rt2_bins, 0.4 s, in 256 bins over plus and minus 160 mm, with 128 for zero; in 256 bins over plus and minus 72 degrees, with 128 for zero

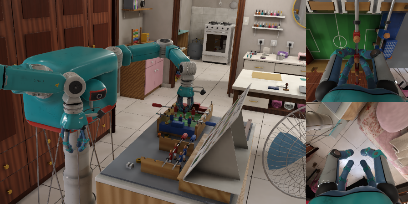R 270 -366 181, 0 -1 -100, 1 -100 1, 27, tips 0 -20 123, 21 0 123, 0 20 123, -21 0 123. L 433 325 113, -1 0 -100, 73 -69 -1, 14, tips 0 14 123, 15 0 123, 0 -14 123, -13 0 123. Base. Camera 852 -1131 675, -36 87 -33, 92 39 4

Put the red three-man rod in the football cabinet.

0 128 128 128 128 128 128 200 128 128 128 128 128 128 128 128 128 128 128 128 128 128 126 128 128 128 255 128 128 128 128 128 128 128 128 128 128 128 128 128 128 128
